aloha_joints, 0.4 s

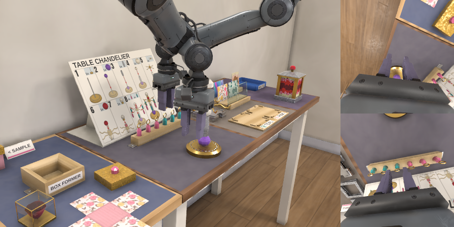R joints 21 -10 -23 50 3 -73 24, 487 -30 104, 0 0 -100, 3 100 0, 32. L joints 29 40 -83 103 -60 -50 56, 243 162 132, 0 0 -100, 99 16 0, 32. Torso joints 786. Base. Camera -203 854 483, 57 -75 -34, -79 -61 3
[0.514, 0.698, -1.445, 1.804, -1.049, -0.868, 0.970, 0.34, 0.358, -0.183, -0.410, 0.873, 0.061, -1.272, 0.419, 0.34, 0.786, 0.000, 0.000, 0.000]

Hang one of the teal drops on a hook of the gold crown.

[0.515, 0.698, -1.445, 1.804, -1.049, -0.867, 0.969, 0.34, 0.382, -0.194, -0.402, 0.793, 0.057, -1.218, 0.416, 0.34, 0.786, 0.000, 0.000, 0.000]
